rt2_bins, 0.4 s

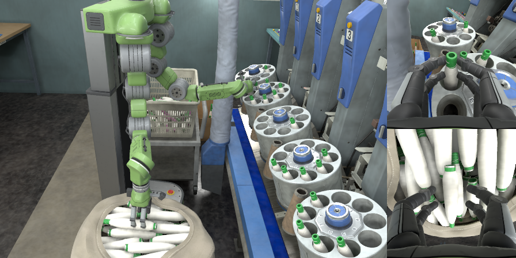R 164 -480 657, -4 0 -100, 5 -100 0, 58, tips 18 -37 146, 18 37 146, -18 38 146, -18 -37 147. L 543 411 877, 25 92 -29, 93 -16 32, 12, tips 18 13 146, 18 -14 145, -18 -19 147, -18 19 147. Base. Camera 464 -1323 1566, -12 86 -50, 99 15 3

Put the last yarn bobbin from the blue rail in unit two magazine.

0 128 128 128 128 128 128 137 128 128 128 128 128 128 128 128 128 128 128 128 130 128 123 128 128 128 255 128 128 128 128 128 128 128 128 128 128 128 128 128 128 128
